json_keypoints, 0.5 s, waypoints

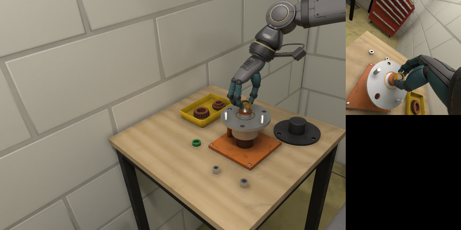R 449 39 143, 0 0 -100, 34 94 0, 19, tips 13 23 104, 21 55 105, 5 55 105. Base. Camera 67 562 504, 69 -52 -51, -65 -75 -12
{"arm": {"points": [449.1, 38.7, 262.7, 442.3, 20.3, 142.6, 455.7, 57.4, 142.7], "thumb": [12.9, 23.2, 104.1], "index": [20.5, 55.1, 105.0], "middle": [5.4, 55.4, 104.8]}, "base": [0.0, 0.0, 0.000]}

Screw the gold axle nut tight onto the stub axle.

{"arm": {"points": [449.1, 39.0, 255.0, 444.4, 27.7, 135.0, 452.9, 50.8, 135.0], "thumb": [13.9, 33.3, 101.3], "index": [19.7, 49.9, 103.5], "middle": [5.3, 51.0, 103.0]}, "base": [0.7, 0.0, 0.000]}
